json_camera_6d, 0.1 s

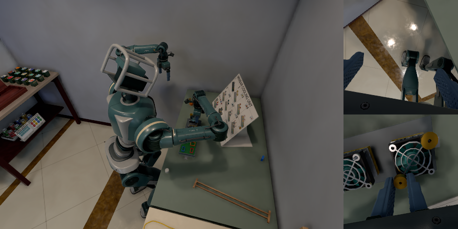R 175 35 1268, 3 73 69, 26 -67 70, 19. L -55 -288 1356, 2 72 69, 51 59 -63, 110. Base. Camera 1011, -2 -72 -69
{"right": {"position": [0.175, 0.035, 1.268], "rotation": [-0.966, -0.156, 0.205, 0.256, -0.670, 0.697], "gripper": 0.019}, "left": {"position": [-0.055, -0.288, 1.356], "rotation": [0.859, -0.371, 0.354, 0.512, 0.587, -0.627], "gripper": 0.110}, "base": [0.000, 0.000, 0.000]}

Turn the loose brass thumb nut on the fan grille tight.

{"right": {"position": [0.175, 0.034, 1.269], "rotation": [-0.750, -0.441, 0.493, 0.660, -0.534, 0.528], "gripper": 0.000}, "left": {"position": [-0.055, -0.288, 1.356], "rotation": [0.859, -0.371, 0.354, 0.512, 0.587, -0.628], "gripper": 0.110}, "base": [0.000, 0.000, 0.000]}
